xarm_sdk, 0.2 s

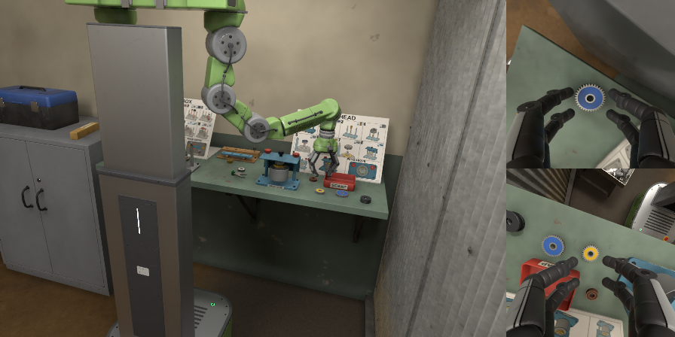R 318 -533 91, 0 0 -100, -34 94 0, 35, tips 18 -26 147, 18 25 147, -18 25 146, -18 -26 147. L 378 452 34, 0 0 -100, 87 50 0, 50, tips 18 33 146, 18 -33 146, -18 -32 146, -18 33 146. Base. Camera -1030 -613 626, 89 25 -37, 28 -96 4
right.set_servo_cartesian([317.7, -533.5, 91.3, -180.0, 0.0, -160.2])
right.set_gripper_position(238)
right.move_thumb(18.1, -25.8, 146.9)
right.move_index(18.4, 25.5, 146.9)
right.move_middle(-18.4, 25.4, 146.2)
right.move_ring(-18.4, -25.7, 146.9)
left.set_servo_cartesian([377.6, 451.9, 34.4, -180.0, -0.1, 120.0])
left.set_gripper_position(336)
left.move_thumb(18.2, 32.9, 146.3)
left.move_index(18.4, -32.9, 146.3)
left.move_middle(-18.4, -32.5, 146.3)
left.move_ring(-18.4, 33.1, 146.4)
base.move(0.0, 0.0, 0.0)

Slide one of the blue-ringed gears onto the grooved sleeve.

right.set_servo_cartesian([317.8, -533.4, 91.4, -180.0, 0.0, -160.2])
right.set_gripper_position(237)
right.move_index(18.4, 25.4, 147.0)
right.move_middle(-18.4, 25.5, 146.1)
left.set_servo_cartesian([377.4, 451.7, 19.6, -180.0, -0.1, 120.0])
left.set_gripper_position(300)
left.move_thumb(18.2, 27.9, 146.3)
left.move_index(18.4, -27.9, 146.3)
left.move_middle(-18.4, -27.5, 146.3)
left.move_ring(-18.4, 28.1, 146.4)
